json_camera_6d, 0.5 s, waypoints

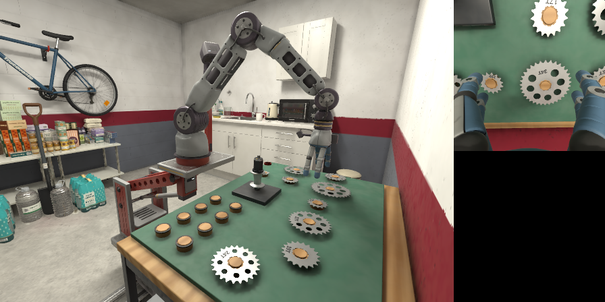R 340 66 765, -1 97 24, 61 -18 77, 126, tips 18 -80 144, 18 80 143, -18 80 143, -18 -80 143. Camera 359, 1 -97 -24
{"arm": {"position": [0.340, 0.066, 0.765], "rotation": [-0.796, -0.155, 0.585, 0.605, -0.185, 0.774], "gripper": 0.126, "thumb": [0.018, -0.080, 0.144], "index": [0.018, 0.080, 0.143], "middle": [-0.018, 0.080, 0.143], "ring": [-0.018, -0.080, 0.143]}}

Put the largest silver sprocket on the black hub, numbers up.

{"arm": {"position": [0.400, 0.115, 0.783], "rotation": [-0.816, -0.144, 0.559, 0.577, -0.193, 0.793], "gripper": 0.126, "thumb": [0.018, -0.080, 0.144], "index": [0.018, 0.079, 0.143], "middle": [-0.018, 0.079, 0.143], "ring": [-0.018, -0.079, 0.143]}}
